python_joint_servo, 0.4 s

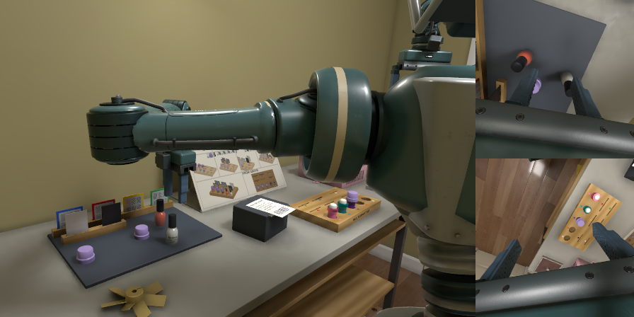R joints 132 23 -101 89 -52 97 -115, 411 -68 379, 0 0 -100, 0 100 0, 110. L joints 104 106 -104 109 -94 89 -36, 288 533 116, 1 0 -100, -63 -77 -1, 51. Torso joints 371. Base. Camera -482 317 414, 97 8 -24, 9 -99 5
right.servo_j([2.306, 0.395, -1.769, 1.555, -0.900, 1.687, -2.011])
right.gripper.move(0.110)
left.servo_j([1.811, 1.853, -1.824, 1.909, -1.641, 1.561, -0.623])
left.gripper.move(0.051)
torso.move(0.371)
base.move(0.000, 0.000, 0.000)

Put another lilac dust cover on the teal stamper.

right.servo_j([2.304, 0.397, -1.771, 1.561, -0.903, 1.682, -2.009])
left.servo_j([1.787, 1.918, -1.904, 1.723, -1.667, 1.447, -0.865])
torso.move(0.373)
